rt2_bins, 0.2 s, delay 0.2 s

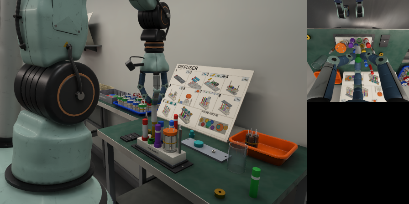R 278 74 191, 1 0 -100, 52 86 1, 12, tips 0 -13 146, 13 7 146, -13 7 146. Base. Camera -169 -441 360, 63 73 -25, 76 -65 0

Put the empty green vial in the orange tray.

0 159 96 126 129 127 128 255 128 128 128 128 128 128 128 128 128 128 128 128
